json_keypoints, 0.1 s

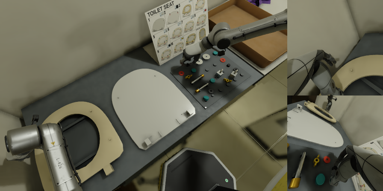R 616 -267 31, 2 3 -100, 51 86 4, 4, tips 17 36 122, 19 65 123, 7 48 69, -11 45 61. L 636 595 69, 0 0 -100, -38 -92 0, 87, tips 10 1 134, 26 -103 135, 7 -103 135, -11 -43 72. Base. Camera 295 226 711, 40 -22 -89, -56 -83 -4
{"right": {"points": [613.7, -270.2, 151.2, 610.1, -276.9, 30.8, 622.2, -256.4, 31.7], "thumb": [17.4, 36.3, 121.7], "index": [18.6, 65.1, 122.7], "middle": [7.0, 47.6, 69.2], "ring": [-10.7, 45.1, 61.2]}, "left": {"points": [636.0, 594.7, 188.8, 615.5, 545.2, 68.8, 656.4, 644.3, 68.8], "thumb": [10.2, 0.7, 133.5], "index": [25.8, -103.0, 135.4], "middle": [6.7, -102.6, 135.3], "ring": [-10.7, -43.3, 71.9]}, "base": [0.0, 0.0, 0.000]}

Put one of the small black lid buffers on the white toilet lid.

{"right": {"points": [632.1, -220.4, 169.2, 629.1, -225.5, 49.0, 639.3, -208.3, 49.7], "thumb": [17.4, 44.3, 119.4], "index": [20.4, 57.2, 119.1], "middle": [7.0, 48.3, 68.1], "ring": [-10.7, 47.1, 60.2]}, "left": {"points": [636.2, 595.1, 188.3, 615.7, 545.5, 68.3, 656.6, 644.6, 68.2], "thumb": [10.2, 0.0, 133.9], "index": [25.8, -103.3, 135.7], "middle": [6.4, -103.2, 135.3], "ring": [-10.7, -43.5, 72.2]}}
